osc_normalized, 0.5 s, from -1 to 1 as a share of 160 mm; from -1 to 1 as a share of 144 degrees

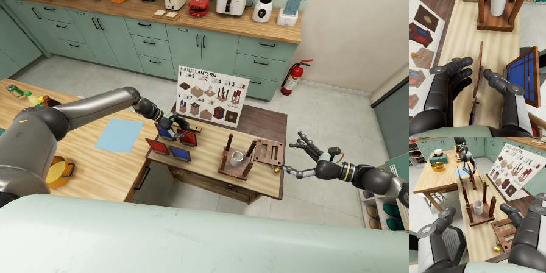R 400 -284 305, 42 83 -37, 90 -44 2, 85, tips 0 -52 145, 23 100 131, 0 50 147, -23 100 131. L 571 161 153, 0 -68 -74, -99 13 -12, 20, tips 0 20 145, 23 -18 147, 0 -18 147, -23 -18 147. Base. Head 6 58. Camera 123 6 850, 52 5 -85, 10 -100 0

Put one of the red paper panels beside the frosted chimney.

[0.000, 0.000, 0.000, 0.000, 0.000, 0.000, -0.35, 0.000, 0.000, 0.000, 0.000, 0.000, 0.000, 0.000, 0.000, 0.000, 0.000, 0.000, 0.000, -0.002, -0.056, -0.062, 0.000, 0.000, 0.000, 0.68, 0.000, 0.000, 0.000, 0.000, 0.000, 0.000, 0.000, 0.000, 0.000, 0.000, 0.000, 0.000, 0.000, 0.000, 0.000, 0.000, 0.000]
